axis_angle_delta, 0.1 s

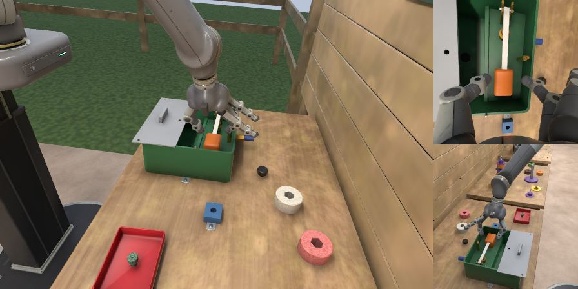R 626 52 139, 13 32 -94, 99 -1 13, 64, tips 0 -43 176, 30 124 157, 0 44 178, -30 122 159. Base. Camera 693 -637 565, -6 82 -58, 99 12 6

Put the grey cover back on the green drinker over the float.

position: -0.7 0.2 2.5; rotation: 0.35 0.91 0.21 0.2; gripper: 4.2; thumb: 0.0 1.2 0.0; index: 0.0 0.0 0.0; middle: 0.0 -1.2 0.0; ring: 0.0 0.2 -0.2
base: 0.0 0.0 0.0
